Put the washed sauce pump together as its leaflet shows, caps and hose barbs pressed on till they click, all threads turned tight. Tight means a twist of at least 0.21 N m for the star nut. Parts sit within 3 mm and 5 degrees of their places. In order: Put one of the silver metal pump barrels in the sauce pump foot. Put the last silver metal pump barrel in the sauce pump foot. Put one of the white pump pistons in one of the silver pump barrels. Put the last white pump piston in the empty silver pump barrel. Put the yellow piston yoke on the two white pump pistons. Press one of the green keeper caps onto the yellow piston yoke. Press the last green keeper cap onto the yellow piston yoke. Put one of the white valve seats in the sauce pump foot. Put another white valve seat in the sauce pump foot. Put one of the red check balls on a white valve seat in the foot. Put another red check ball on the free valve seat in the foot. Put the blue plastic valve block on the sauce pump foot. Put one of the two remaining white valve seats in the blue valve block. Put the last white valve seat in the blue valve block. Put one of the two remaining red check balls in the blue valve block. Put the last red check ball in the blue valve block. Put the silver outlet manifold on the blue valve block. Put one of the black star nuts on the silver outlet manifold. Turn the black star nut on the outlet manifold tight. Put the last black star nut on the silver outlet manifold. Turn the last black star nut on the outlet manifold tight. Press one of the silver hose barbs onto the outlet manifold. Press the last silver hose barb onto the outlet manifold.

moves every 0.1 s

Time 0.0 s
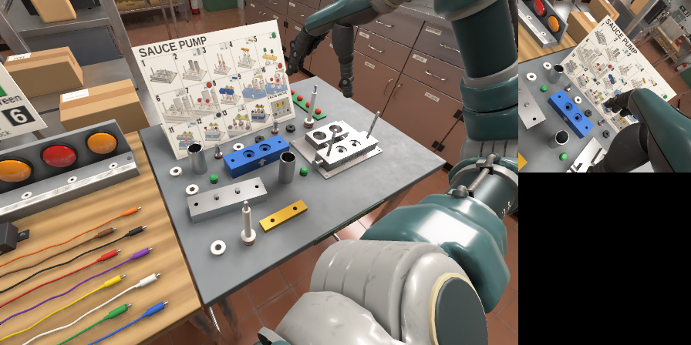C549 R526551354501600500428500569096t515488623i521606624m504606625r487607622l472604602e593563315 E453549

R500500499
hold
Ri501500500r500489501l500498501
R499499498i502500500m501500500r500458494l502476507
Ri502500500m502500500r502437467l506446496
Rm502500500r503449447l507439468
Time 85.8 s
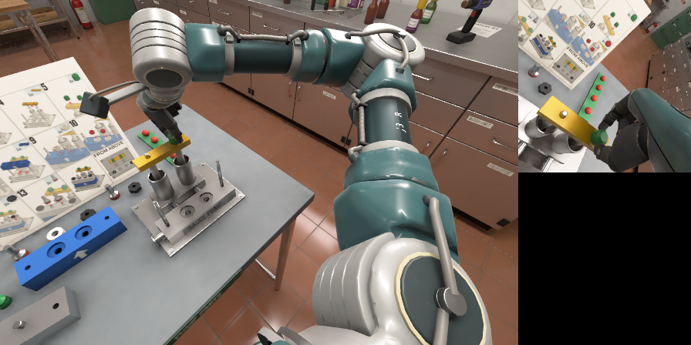C549 R453580350513599509428503569008t511530624i517561625m507545563r490543556l478542551e546542346 E453549

Rt500499500i500502500
Rt501499500i500502500
Rt501498500i500502500
Rt502494500i499507500m500499504r500499504l501498502
Rt503496500i499506500m500498507l500499503
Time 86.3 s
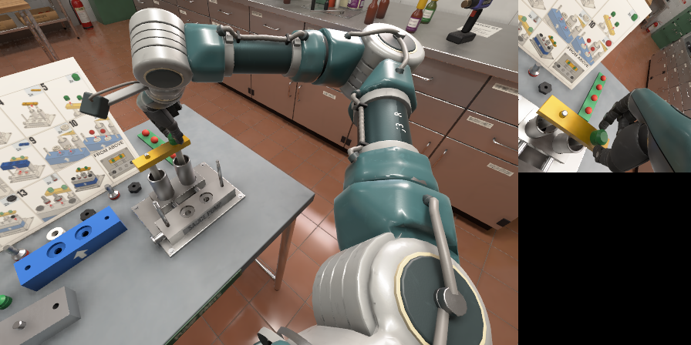C549 R453581350513599509428503569014t512526624i516565626m507545564r490543557l478542552e546542346 E453549

Rm500498507r500498507l501498505
Rt502500500m500500506l500499504
R500495498m500501504r500501503
R500487497500500499500m500500502r500500502l500500502
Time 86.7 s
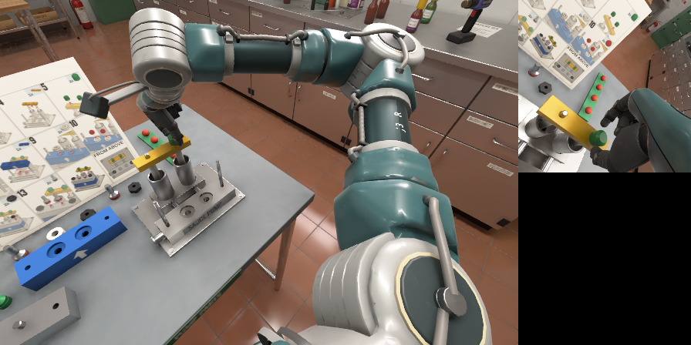C549 R453580350513599509428503569018t514523624i516570626m507543572r490541563l478540557e546542346 E453549

R494479491499499500500t501498501i500502500m500500502r500500502
R484474482499498501500r500499502l500500502
R474481473499497501500i499502500
R466496465499497501500t500499500
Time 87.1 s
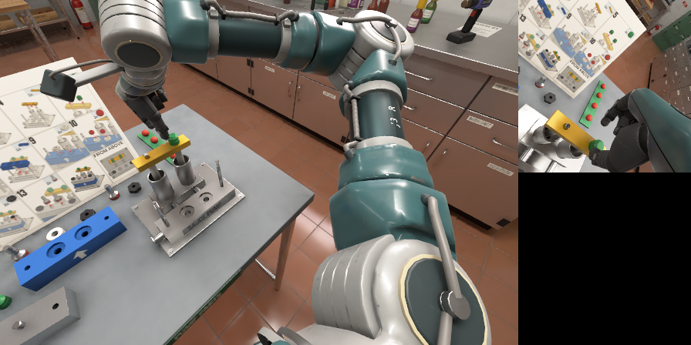C549 R447572345512599509426503568021t515522625i515572626m507543574r490541565l478540559e539538347 E453549

R462511462498496501500l501499501e461494503
R462519462498496502500e460498501
R463522463498496502500e460502500
R463523462498497502500e458505499
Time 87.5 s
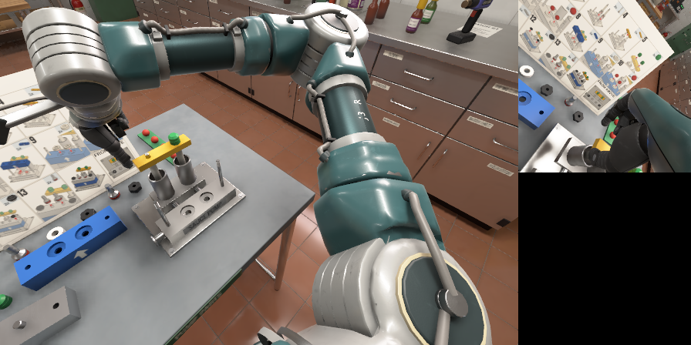C549 R433578330510599507423503563021t515521625i515572626m507543574r490540566l479539560e522536347 E453549

R463522462498497503500e458506497
R463523463499496503500
R463523463499496502500
R463523463498496502500
